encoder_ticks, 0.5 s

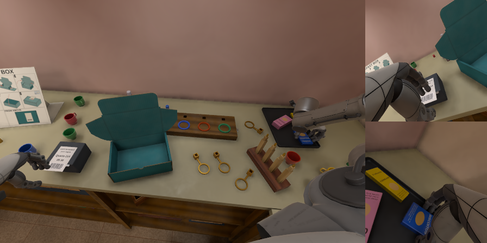R joints 45 90 -101 87 60 -56 142, 387 -797 21, 1 0 -100, -36 -93 0, 59, tips 13 14 134, 25 88 135, 6 90 135, -11 87 132. L joints 23 84 -53 134 20 -41 72, 530 303 169, 15 -13 -98, -95 25 -18, 36, tips 14 -25 134, 25 -76 135, 6 -77 135, -12 -77 131. Torso joints 774. Base. Head -22 46. Camera 129 -31 674, 64 -26 -72, -37 -93 0
2564,3072,904,3040,2736,1407,3669,59,13,14,134,25,88,135,6,90,135,-11,87,132,2315,3004,1449,3578,2278,1583,2862,36,14,-25,134,25,-76,135,6,-77,135,-12,-77,131,774,0,0,2048,1798,2571

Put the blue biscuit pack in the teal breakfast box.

2562,3070,904,3036,2736,1410,3668,51,13,15,134,25,85,135,7,80,135,-11,83,131,2315,3004,1449,3578,2278,1583,2862,36,14,-24,134,25,-76,135,6,-77,135,-12,-77,131,774,0,0,2048,1798,2571
